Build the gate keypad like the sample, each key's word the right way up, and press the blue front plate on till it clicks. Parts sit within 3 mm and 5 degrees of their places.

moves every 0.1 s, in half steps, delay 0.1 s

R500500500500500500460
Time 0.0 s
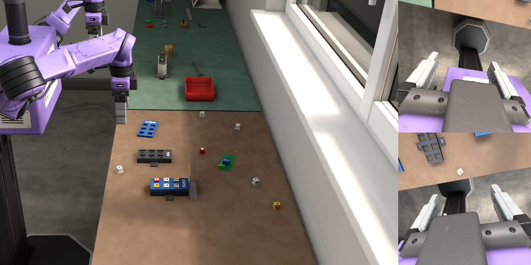C530 R452675576500600500506500400094e406616506 L421653652500600500506500400094e401616732

R499516503500496500460
R496542506500488500460
R493584512500474500478
R492620517500460500500e546544498
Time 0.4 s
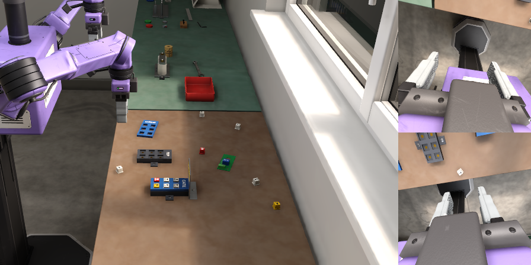C530 R452679576500600500509500400037e407617506 L420653652500600500506500400094e401616732

R490648520500448500500e558556501
R489658523500444500500e565564507
R488646521500448500500
R489620519502460499500
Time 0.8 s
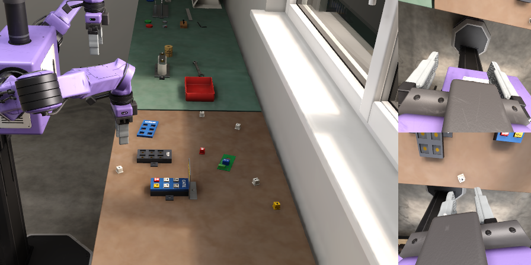C530 R451705580500600499540500408036e418627507 L421653652500600500506500400094e401616732

R493580512502474499500
R494542507
R498516501
hold
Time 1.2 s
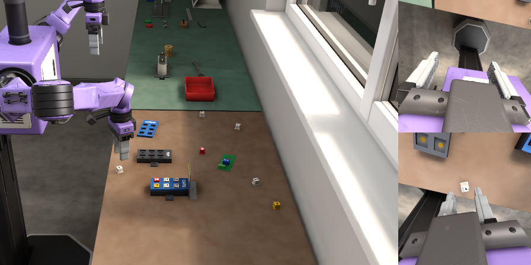C530 R449716582500600500550500413036e422631508 L421653652500600500506500400094e401616732

hold
R500500500
R498504501
R495518498
R488534494
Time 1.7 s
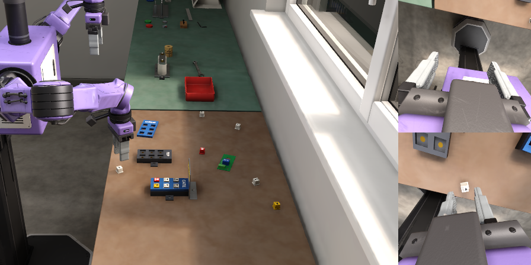C530 R449716582500600500550500413036e422631508 L421653652500600500506500400094e402616732

R488550494e511524499
R491556495e514526502
R496554497e517528503
R499542498
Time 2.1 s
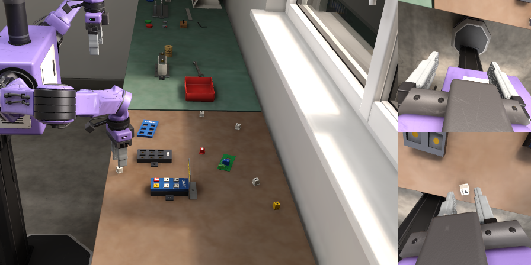C530 R448724581500600500550500413036e425635508 L421653652500600500506500400094e401616732

R500526500
hold
hold
hold
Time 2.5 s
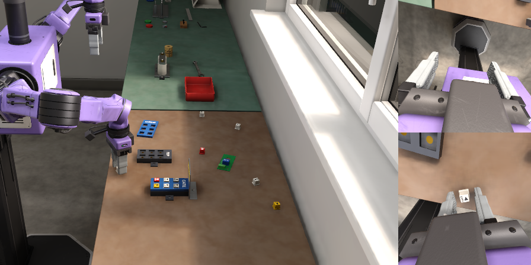C530 R448728581500600500550500413036e426636509 L421653652500600500506500400094e402616732

R500498500500500500464
hold
hold
hold
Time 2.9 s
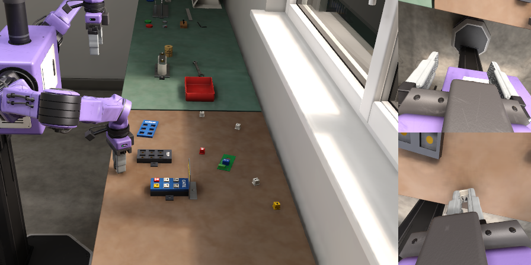C530 R448728581500600500550500413015e426636509 L421653652500600500506500400094e402616732

hold
R500484500
R501458502500494500500
R521432517500472500500
R550418541500440500500e515470531
R583428567500410500500e545486558
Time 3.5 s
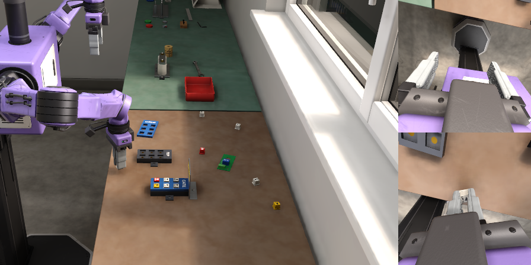C530 R449721582500600500556500417015e425632510 L420653652500600500506500400094e402616732

R605452586500390500500e565506578
R616480596500384500500e577526592
R620498600502382499500e577544598
R605516587502400499500
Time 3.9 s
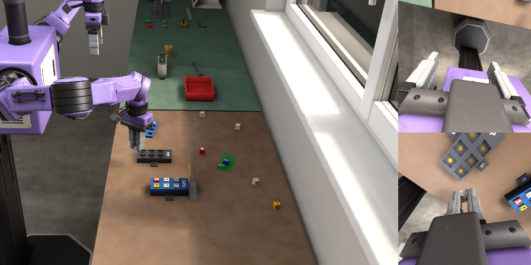C530 R463713593499600499590500456015e433633520 L421653652500600500506500400094e401616732

R578532567501426497500
R547536540501456497500
R524526518
hold
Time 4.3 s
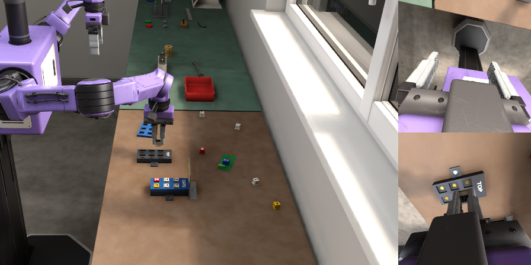C530 R479718606499600500600501504015e443641534 L421653652500600500506500400094e401616732

hold
hold
hold
R498512501
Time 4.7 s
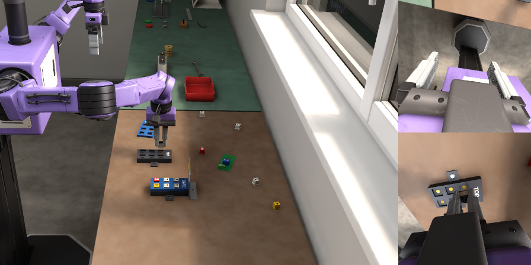C530 R479718606500600500600500506015e443641534 L421653652500600500506500400094e402616732

R499526503
R499536503
R501536502
R500526500
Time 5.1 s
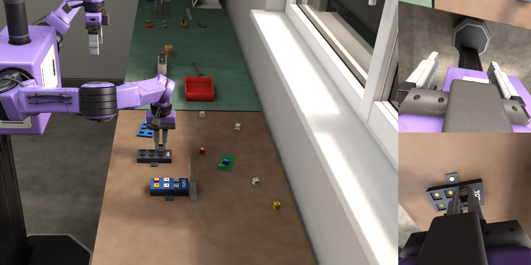C530 R479722607500600500600500505015e444643534 L421653652500600500506500400094e402616732

hold
hold
hold
R500502500500500500510
R500502500500500500505
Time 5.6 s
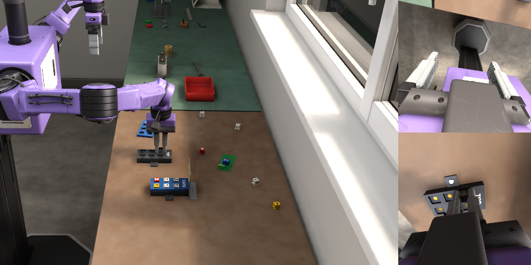C530 R479725607500600500600500506015e444644535 L420653652500600500506500400094e402616732

hold
hold
R500494500
R500472500e497494493
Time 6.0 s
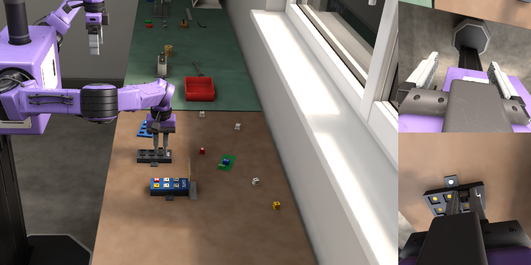C530 R479725606500600500600500506020e444644535 L421653652500600500506500400094e402616732

R500442500
R500400500
R500372500e481440492
R500372500e480442494
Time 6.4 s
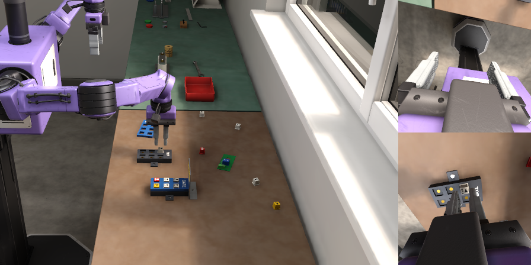C530 R479712606500600500600500505020e442638533 L421653652500600500506500400094e402616732

R498394501
R500434500
hold
R500492500
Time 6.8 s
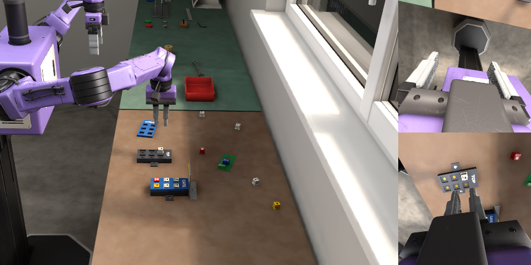C530 R479698607500600500600500505020e440632533 L420653652500600500506500400094e401616732

hold
hold
B501500500
B509500500
R500500500 B524500500
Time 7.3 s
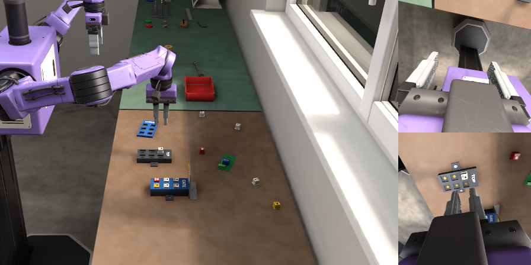C530 R479698607500600500600500506020e441632533 L421653652500600500506500400094e402616732

B541500500
B552500500
B556500500
B552500501
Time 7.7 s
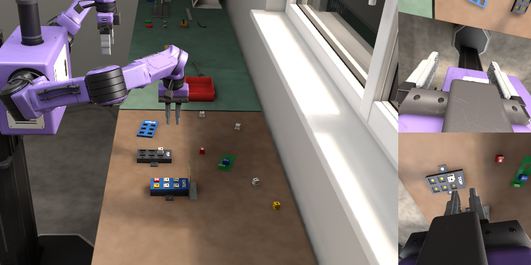C530 R496698607500600500600500506020e460632534 L437653653500600500506500400094e421616733

B542500501
B525500500
hold
hold
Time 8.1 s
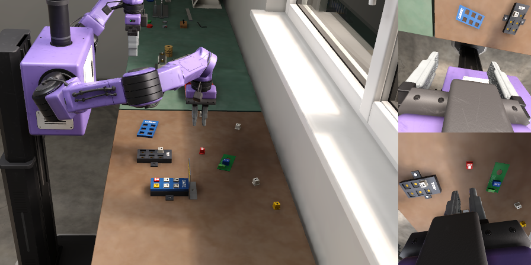C530 R511699609499600500600501506020e471632535 L453654654499600500506500400094e433616733

hold
hold
hold
hold
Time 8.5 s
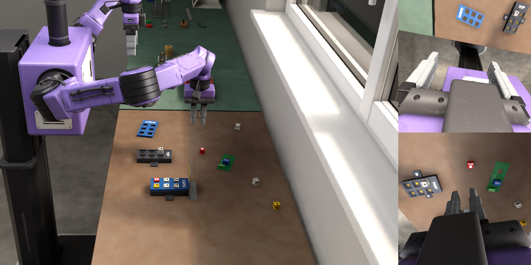C530 R510698608500600500600500506020e471632535 L451653654500600500506500400094e433616733

hold
hold
R502516508500504500516
R511538519500510500500
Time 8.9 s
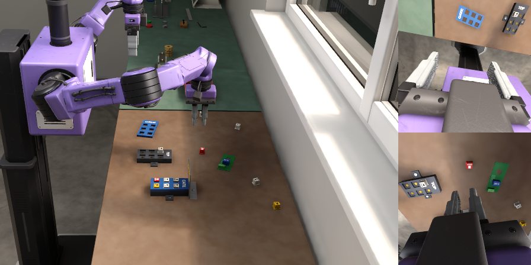C530 R510698608500600500600500506021e471632535 L452653654500600500506500400094e433616733

R522570532500522500500
R526586541500528500500e527538547
R523584540500528500500
R517570532502520499500
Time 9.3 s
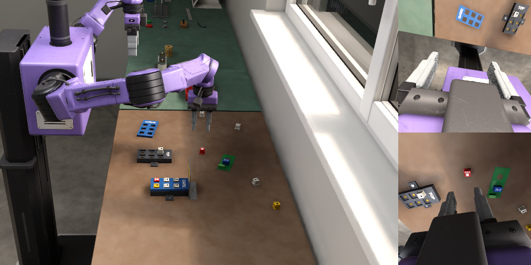C530 R513709613500600500600500494036e475637542 L452653654500600500506500400094e433616733

R510542517502512499500
hold
hold
R500502500
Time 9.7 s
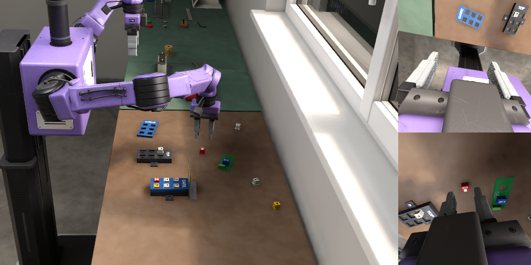C530 R515716616500600500599500487036e476639545 L452653654500600500506500400094e433616733

hold
hold
R499516494
R498532487499502498500
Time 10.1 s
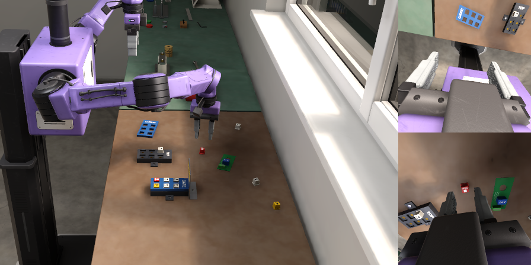C530 R515716616500600500599500487036e477640545 L452653654500600500506500400094e433616733

R498550486
R498558490e506528499
R500554496e507532501
R499544498
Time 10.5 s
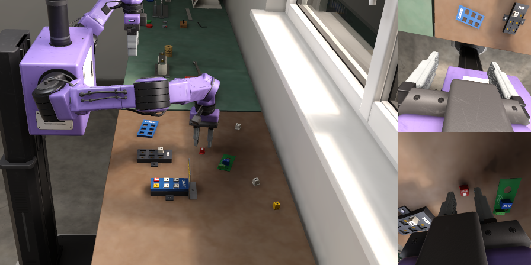C530 R515724615501600500599499486036e477642544 L452653654500600500506500400094e433616733

R500528500
hold
hold
hold
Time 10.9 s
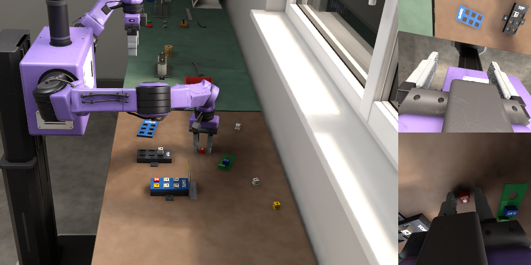C530 R515729615501600500599499486036e478646545 L452653654500600500506500400094e433616733

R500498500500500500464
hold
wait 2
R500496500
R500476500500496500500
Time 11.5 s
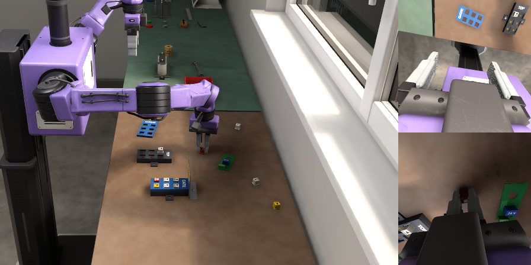C530 R515728615501600500599499486015e478645545 L452653654500600500506500400094e433616733

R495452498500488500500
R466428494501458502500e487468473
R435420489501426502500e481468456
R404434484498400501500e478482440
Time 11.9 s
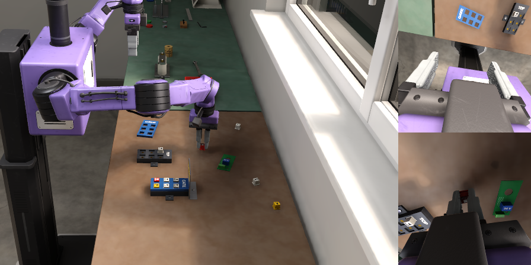C530 R514722614501600500600499493015e477642543 L452653654500600500506500400094e433616733

R390456479498390501500e478496440
R384478479498386501500e481506445
R386490479498384501500e482514447
R384498479498382501500e484520452
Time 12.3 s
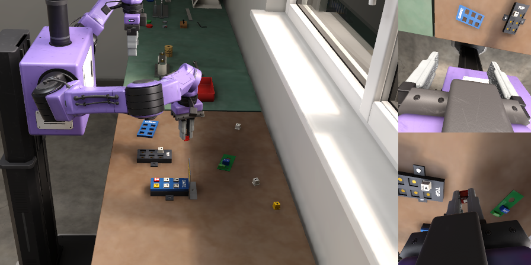C530 R495713611501600500583499556015e472641531 L452653654500600500506500400094e433616733

R382502480498382501500e486524456
R377508478499384503500e487526462
R377514478499390503500e489528468
R398526482501410502500
